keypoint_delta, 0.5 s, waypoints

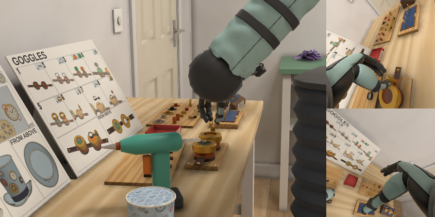R 128 -32 1240, 0 100 0, -81 0 58, 81, tips 13 -10 103, 18 89 104, 3 90 105. L 116 294 1168, 0 100 0, 58 0 -82, 19, tips 13 -23 104, 20 -55 105, 6 -55 105. Camera 374, -1 22 98, 100 3 0

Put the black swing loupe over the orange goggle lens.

R500500499500500501500500501 L475482491512500494486500507t500507500i500493500m500493500
